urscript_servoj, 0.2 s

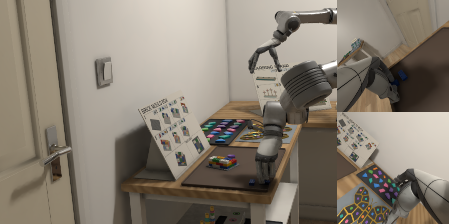R joints 35 103 -28 112 -92 58 -150, 526 -421 297, 0 0 -100, 100 0 0, 104, tips 9 -10 133, 25 112 135, 7 113 135, -11 113 131. L joints 67 51 -97 124 57 -104 172, 519 252 12, 0 0 -100, -19 -98 0, 3, tips 17 -37 122, 19 -65 124, 6 -47 79, -10 -43 71. Torso joints 721. Camera 469 1637 528, 24 -95 -19, -97 -23 -6
servoj([0.6146, 1.7997, -0.4828, 1.9572, -1.6133, 1.0132, -2.6095]) # right
rq_move(0) # right
set_thumb([0.009, -0.010, 0.133]) # right
set_index([0.025, 0.112, 0.135]) # right
set_middle([0.007, 0.113, 0.135]) # right
set_ring([-0.011, 0.113, 0.131]) # right
servoj([1.1780, 0.8961, -1.6966, 2.1591, 0.9932, -1.8110, 2.9965]) # left
rq_move(248) # left
set_thumb([0.017, -0.037, 0.122]) # left
set_index([0.019, -0.065, 0.124]) # left
set_middle([0.006, -0.047, 0.079]) # left
set_ring([-0.010, -0.043, 0.071]) # left
set_torso([0.721])

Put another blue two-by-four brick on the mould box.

servoj([1.1808, 0.9020, -1.6938, 2.1658, 0.9967, -1.8137, 2.9956]) # left
rq_move(255) # left
set_thumb([0.017, -0.040, 0.121]) # left
set_index([0.019, -0.061, 0.122]) # left
set_middle([0.006, -0.047, 0.076]) # left
set_ring([-0.010, -0.043, 0.068]) # left
